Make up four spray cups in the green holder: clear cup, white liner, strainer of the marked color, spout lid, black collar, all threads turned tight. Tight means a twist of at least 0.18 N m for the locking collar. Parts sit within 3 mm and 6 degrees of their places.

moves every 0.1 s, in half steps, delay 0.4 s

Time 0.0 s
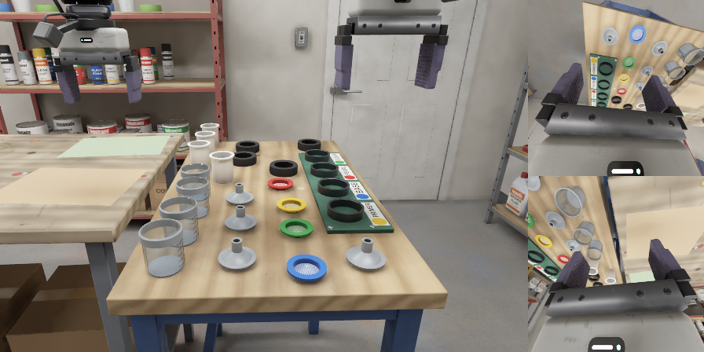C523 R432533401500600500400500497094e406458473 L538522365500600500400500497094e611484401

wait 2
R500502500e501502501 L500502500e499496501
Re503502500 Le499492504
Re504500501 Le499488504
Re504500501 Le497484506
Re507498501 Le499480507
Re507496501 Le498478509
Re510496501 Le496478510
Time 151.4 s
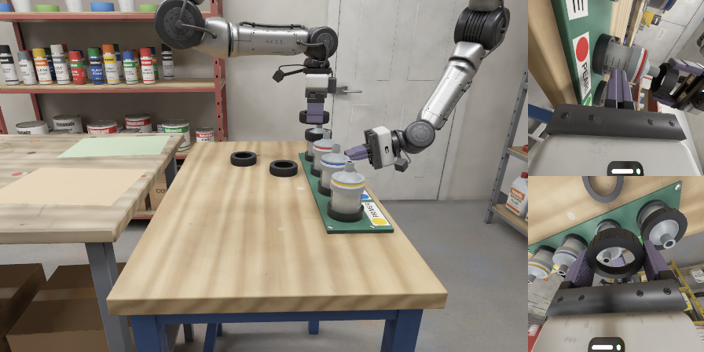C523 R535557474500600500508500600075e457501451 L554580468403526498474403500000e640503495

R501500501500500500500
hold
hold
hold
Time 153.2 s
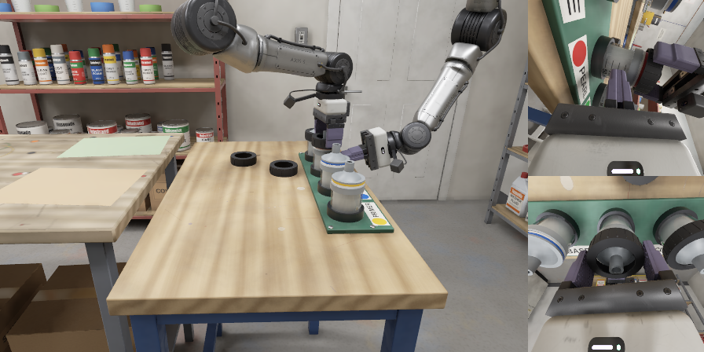C523 R541571468500600500481500598075e472502429 L551581468403526498474403500000e637503494

hold
hold
hold
hold
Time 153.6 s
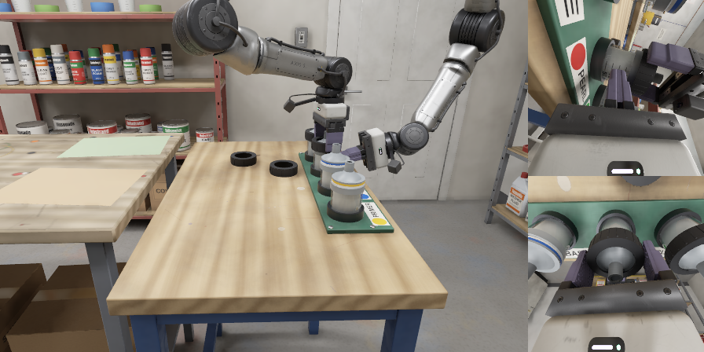C523 R541573468501600500481500598075e472503430 L550581468403526498474403500000e636504494

L500498503
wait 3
R500504500500522500500 L494502500
R500504500500550500500 L489504501
R499506499500580500500 L486504501
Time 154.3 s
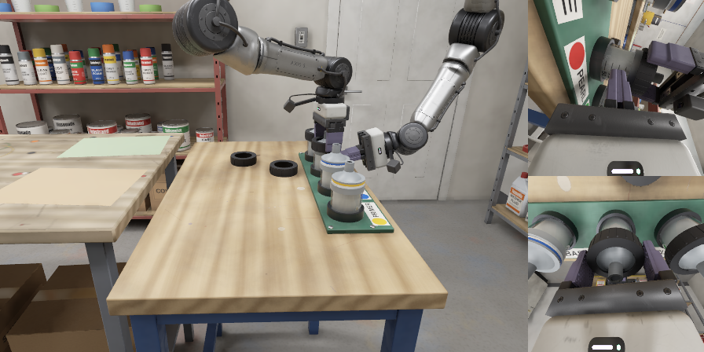C523 R541573468501600500480500598075e472503430 L549581468403526498474403500000e636504494

R501506499500600500500 L490502499
R501506499500610500500
R501506499500612500500e474506588 L492504500
R501506499500614500500
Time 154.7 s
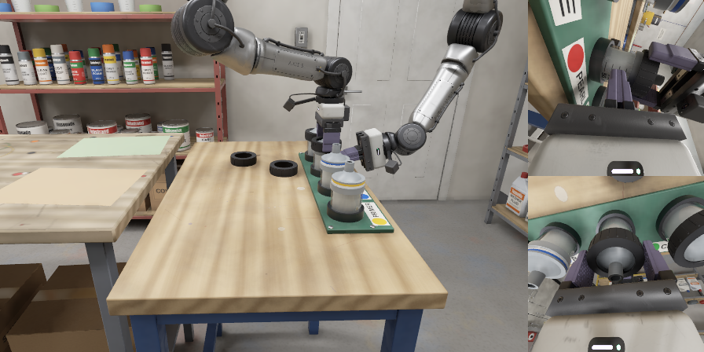C523 R541573468500600500503500600075e470503433 L548581468403526498474403500000e635504494

R501506499500614500500
R501506499500614500500
R501506499499614499500
R501506499499614499500
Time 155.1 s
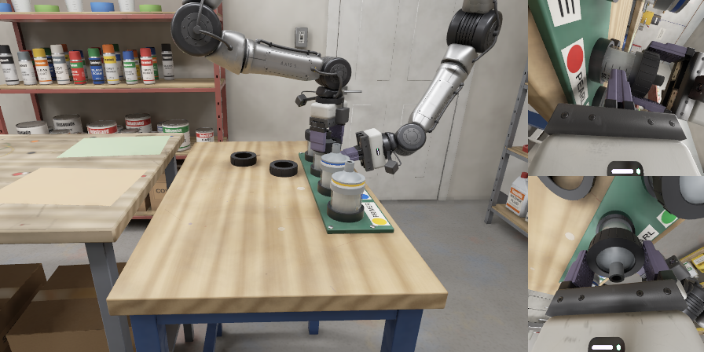C523 R540573467500600500572500569075e464504448 L548581468403525498475403500000e635504494

R501506499500614500500
R503506500500614500500
R503506500500614500500
R503506500500616500500
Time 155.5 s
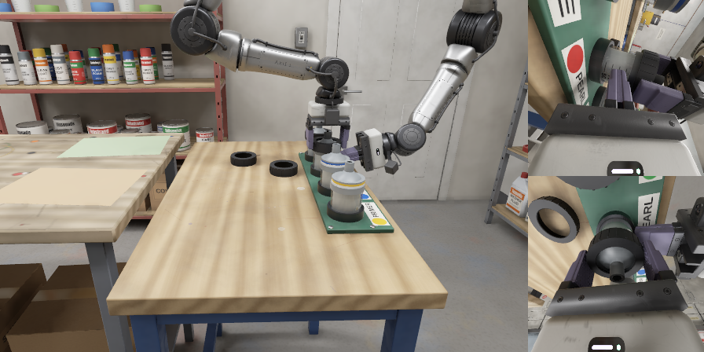C523 R540574467500600500600500495075e462504465 L548581468403525498475403500000e635504494

R503506500500614500500 L492502500
R503506500500614500500
R503506500500614500500
R503506500499614499500
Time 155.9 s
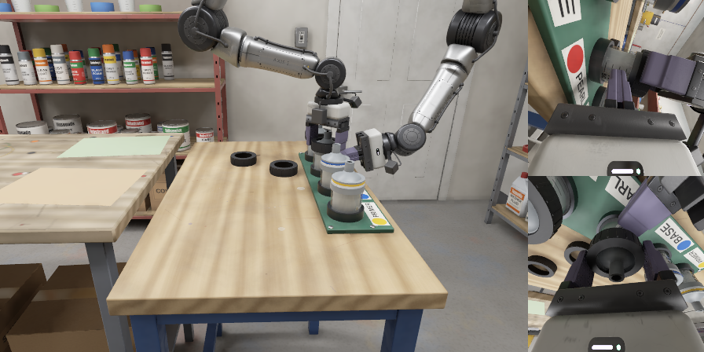C523 R540574468500600500566500424075e463502482 L548581468403525498475403500000e635504494

R506506500499614499500
R506506500500614500500
R504506498500614500500
R504506498500614500500
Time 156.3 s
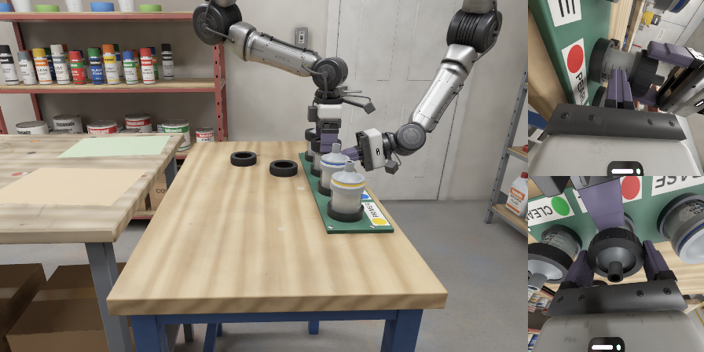C523 R539574468500600500491500400075e470498498 L548581468403526498474403500000e635504494

R504506498500612500500
R504506498500594500500
R504506498500572500512
R504506498500548500500 L501500501
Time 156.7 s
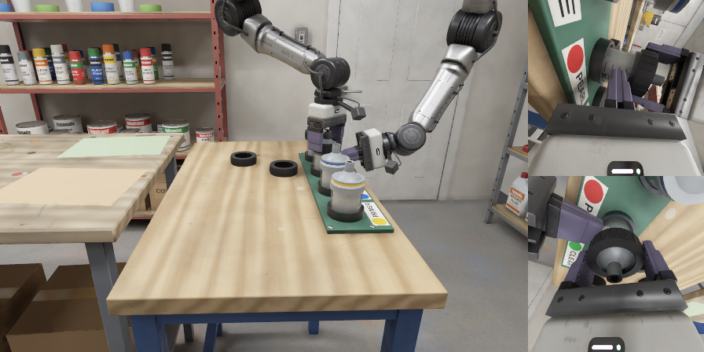C523 R540574468500600500421500438075e482492514 L548581468403526498474403500000e635504494

R504506498500528500500 L510498501
R503506500500514500500 L510496501
R501506499 L508498500
hold
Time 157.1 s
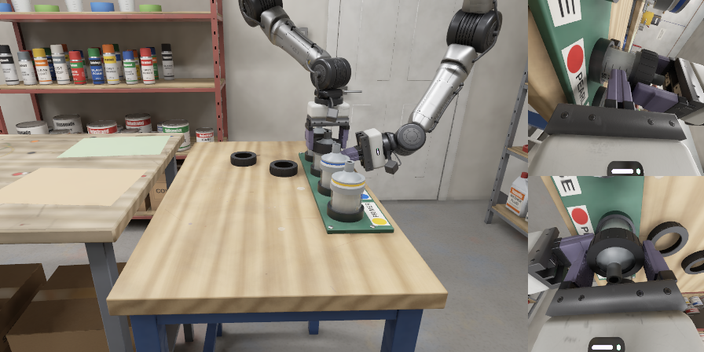C523 R540574468500600500400500494075e497486524 L548581468403526498474403500000e635504494

hold
hold
hold
hold
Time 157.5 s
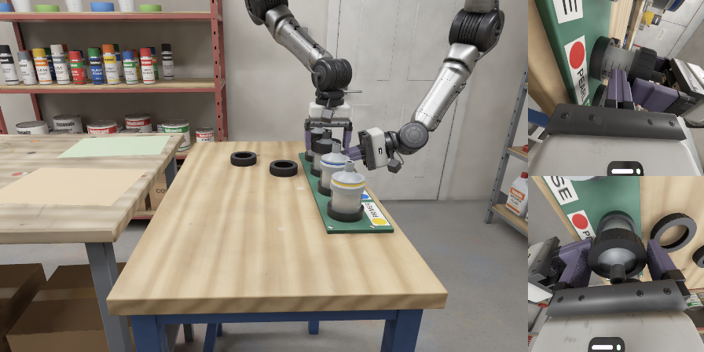C523 R540575468500600500400500503087e501485525 L550581468403526498474403500000e636504495

hold
L499502499
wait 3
R500500500500478500500
R500500500500452500500
R499500499500424500500
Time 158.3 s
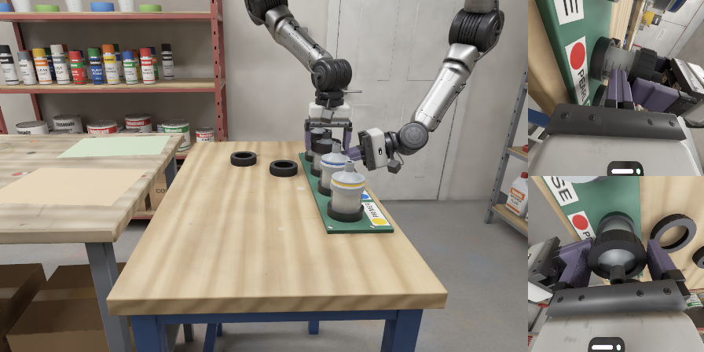C523 R540575468500600500400500503087e501485525 L550581468403526498474403500000e636504494

R499500499500404500500
R499500499500392500500
R500500500500390500500
R500500500500390500500
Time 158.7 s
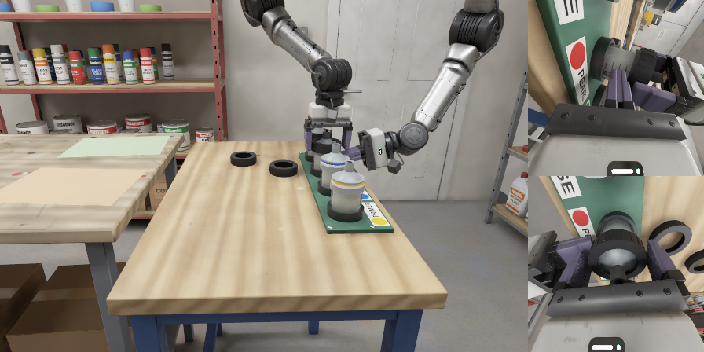C523 R540575468500600500401500487087e497486523 L550581468403526498474403500000e636504494

R500500500501390499500
R499500499501392499500
R501500499500392500500
R500500500500390500500
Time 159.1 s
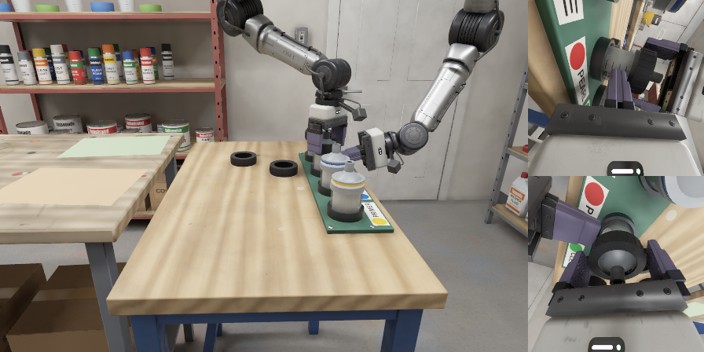C523 R540575468499600500435499424087e482493512 L550581468403526498474403500000e636504494

R500500500500390500500
R499500499500392500500
R501500499500392500500
R501500499501392501500
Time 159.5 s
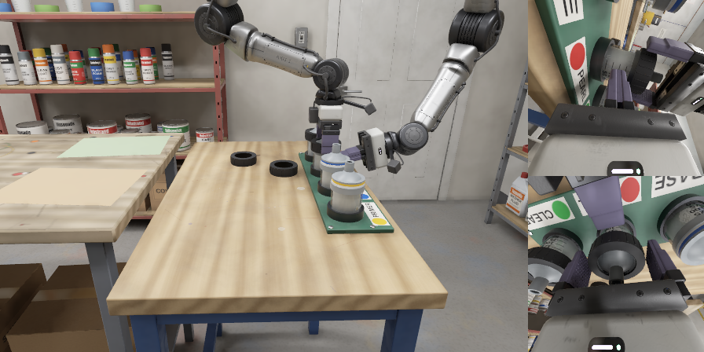C523 R540574468500600500509500400087e470499497 L550581468403526498474403500000e636504494

R500500500501390501500
R500500500501390499500
R500500500501390499500
R500500500500392500500
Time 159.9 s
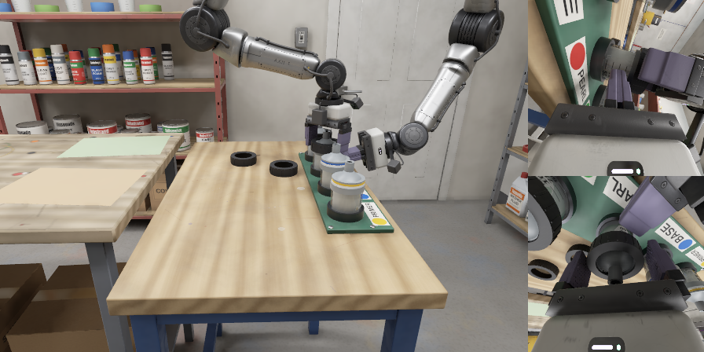C523 R540574468500600499577499436087e464502481 L550581468403526498474403500000e636504494

R501498499500392500500
R501498499501390501500
R501500499501390501500
R501500501500392500500
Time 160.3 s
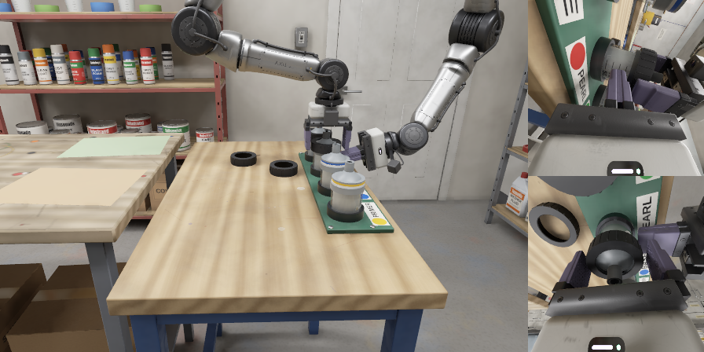C523 R540574468500600499599500510087e462504464 L550581468403526498474403500000e636504494

R500500500501392499500
R500500500501390501500
R501500499501394501481
R501498499500412500500e533492443
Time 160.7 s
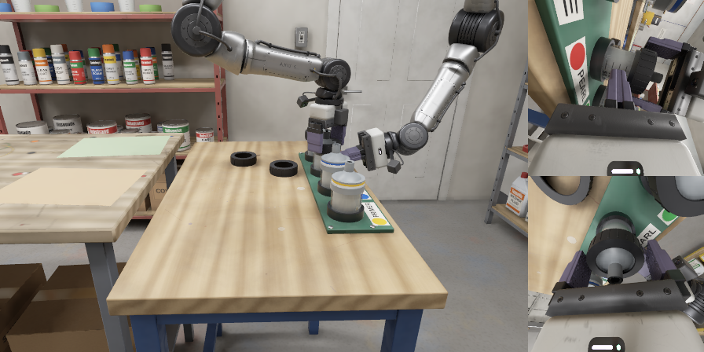C523 R540574468500600500563500578087e465504448 L550581468403526498474403500000e636504494

R499498499500436500500
R499500501501466501500 L494502500
L490504499
R501502501 L486504501
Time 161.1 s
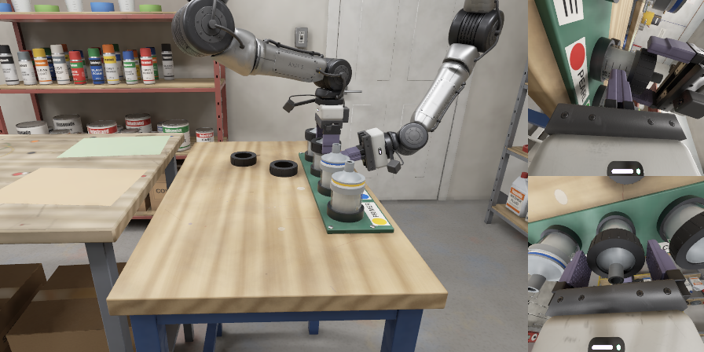C523 R540574468500600500489500599087e472503431 L550581468403526498474403500000e636504494

R500504500 L486504501
R501504501501500499500
R501504501501500499504 L489504501
hold
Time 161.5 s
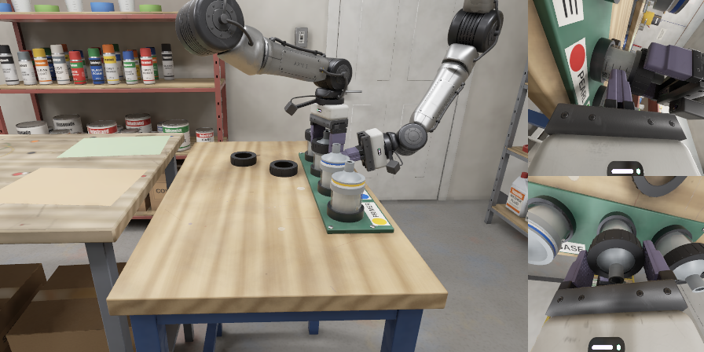C523 R540574468500600500460500592075e475502426 L549582468403526498474403500000e635504494

hold
hold
hold
hold
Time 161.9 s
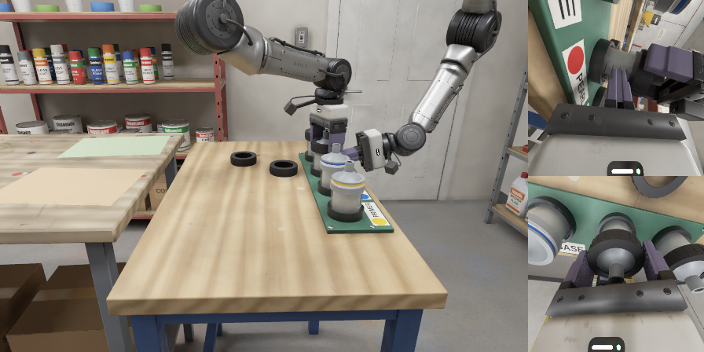C523 R540574468500600500460500592075e475502425 L548582468403525498475403500000e634504494

hold
R503504500501524499500 L489504501
R503504500501552499500
R504504501501582499500 L486504501
R504504501501602499500
R504504501501614499500
R504504501500616497500
R504504501499616499500
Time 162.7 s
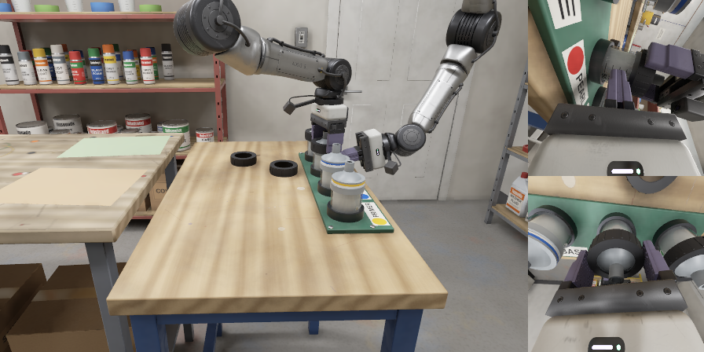C523 R540574468500600500475500597075e473503429 L548582468403525498475403500000e634504494

R504504501499616499500e482502591
R504504501499618499500
R504504501500618497500
R504504501501616499500
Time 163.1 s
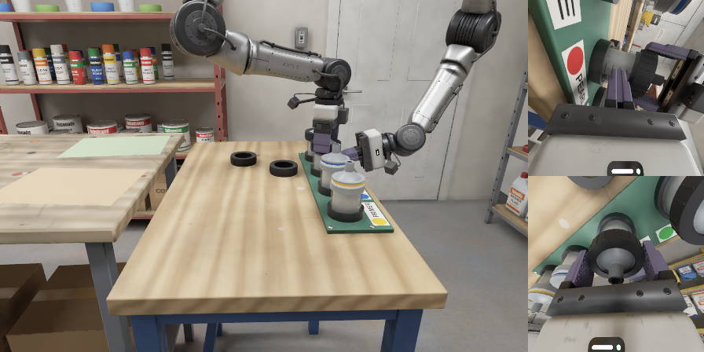C523 R540574468500600500549500587075e465504444 L548582468403525498475403500000e634504494

R504504501501616499500
R504504501500616500500 L489504501
R506504500499618499500
R506504500499618499500
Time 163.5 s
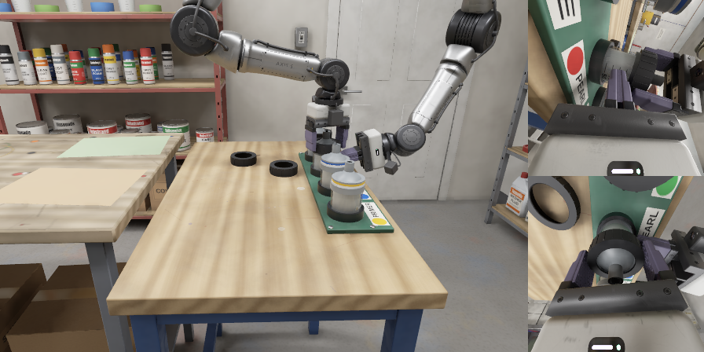C523 R540574468500600499597500524075e462504461 L548582468403525498475403500000e634504494

R506504500499616499500
R506504500499616499500
R506504500500618497500
R506504500500618497500
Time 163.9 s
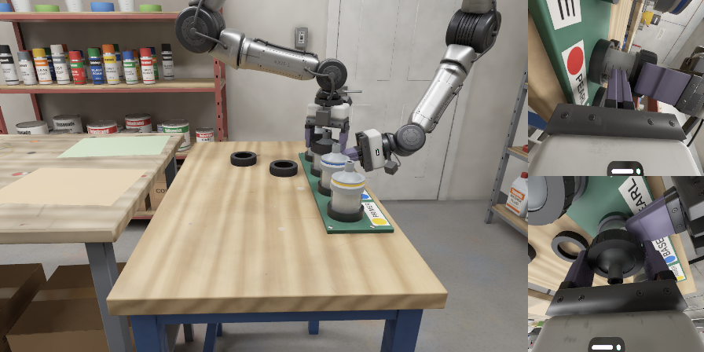C523 R540574468499600500584500445075e463502478 L548582468403525498475403500000e634504494

R506504500499616499500
R506504500499616499500
R506504500499616499500
R506504500499618499500
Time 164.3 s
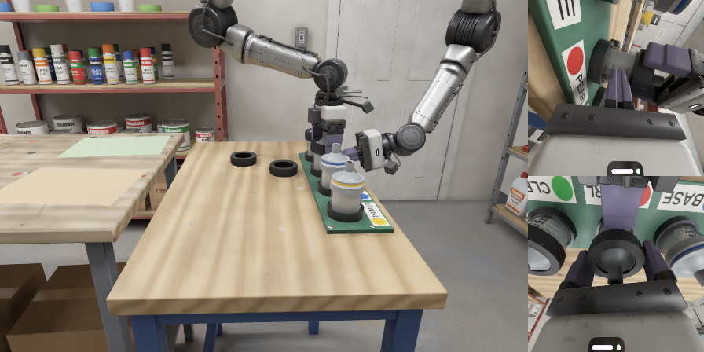C523 R540575468499600500517500401075e469499495 L548582468403525498475403500000e634504494

R506504500499614499500
R504504498500602497500
R503504500500586497500
R504504498500570500500 L486504506
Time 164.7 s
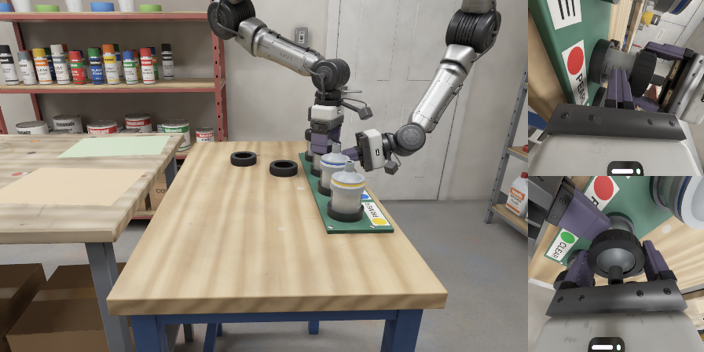C523 R540575468499600500440500420075e480494511 L548582468403525498475403500000e634504494

R504504498500554500500
R503504500500532500500
hold
R499500504500500500500 L499500504500500500500
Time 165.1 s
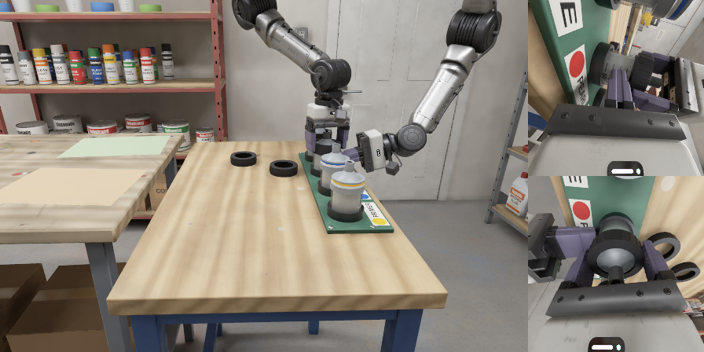C523 R540575468500600500402500478075e495487522 L548582466403525497475403500000e634504493

hold
hold
hold
hold
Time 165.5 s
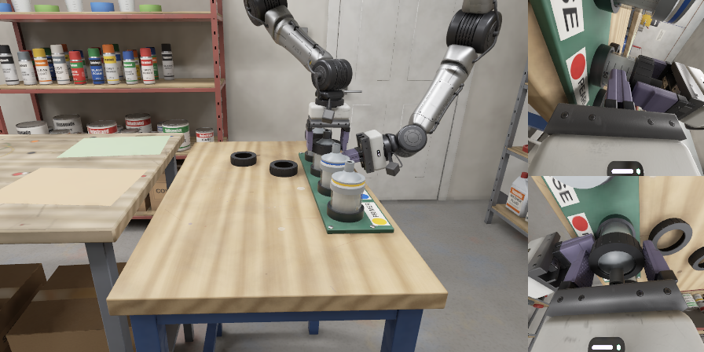C523 R540575467499600500400499500075e501485524 L548582466403526497474403500000e634504493

R499498501 L511496502
R499496501501500501519 L524494503
L536492503
L534492501
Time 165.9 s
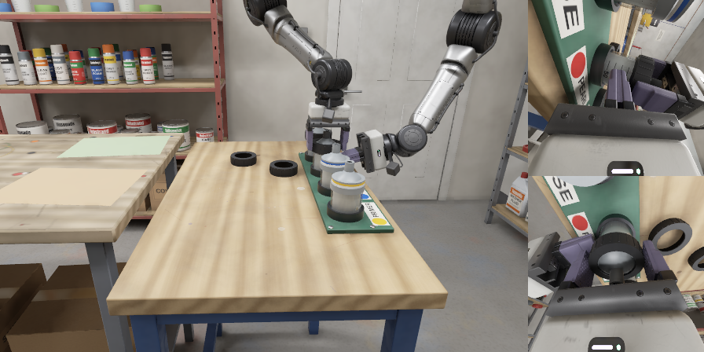C523 R540575467499600500400499500075e500485524 L548582466403525497475403500000e634504494

R499500501500500500500 L521496500
hold
hold
L500500500
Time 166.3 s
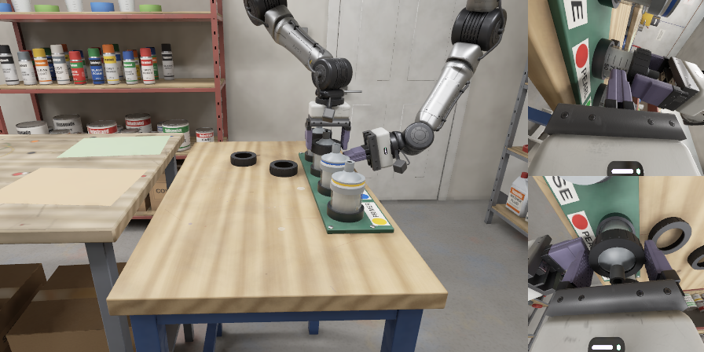C523 R540574468499600500400499500084e501485525 L553580467403526497474403500000e638503495

hold
hold
hold
hold
